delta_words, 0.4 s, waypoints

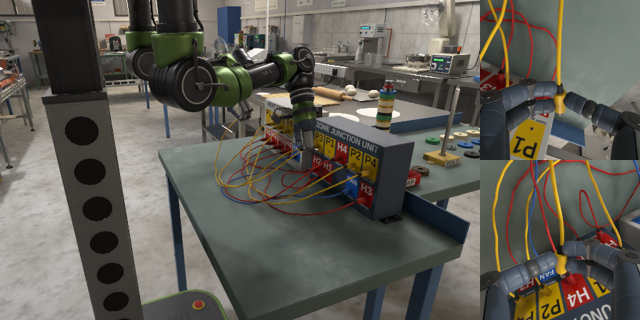R 178 318 846, 14 97 21, -8 -20 98, 6, tips 0 -11 128, 12 11 130, -12 12 130. L 2 340 1270, 20 98 2, -65 12 75, 6, tips 0 12 128, 12 -11 130, -12 -11 130. Base. Camera 1280, 0 37 93, 100 1 0

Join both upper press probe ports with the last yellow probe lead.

R right 24 down 20 away 54 tipnear 2 ccw 18 tipright 1 close 6t500508495i500493497m500493496 L right 45 down 4 away 10 tipnear 1 cw 18 tipright 1 close 6t500495497i500504498m500505497 B500500500
